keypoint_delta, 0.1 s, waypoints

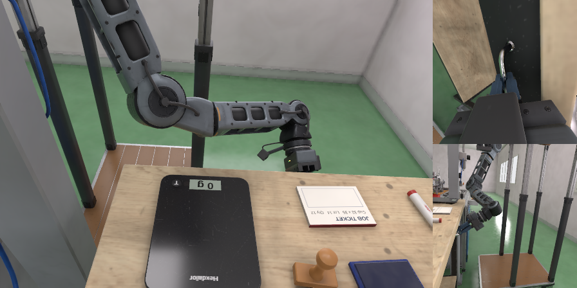R 264 544 418, 14 55 -82, 1 -83 -56, 12. Camera 1339, 6 66 75, 100 -8 0

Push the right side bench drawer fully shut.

R502499486498490494499509506
